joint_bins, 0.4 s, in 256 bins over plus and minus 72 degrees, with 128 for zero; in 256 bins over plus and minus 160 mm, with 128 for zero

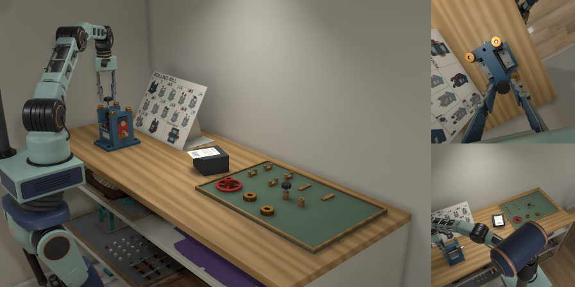R joints -46 52 -2 49 2 79 148, 490 466 215, -1 0 -100, -97 23 1, 41. Torso joints 420. Base. Camera -519 -1542 830, 59 72 -36, 77 -63 -1

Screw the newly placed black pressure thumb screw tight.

130 127 131 130 125 126 110 75 128 128 128 128
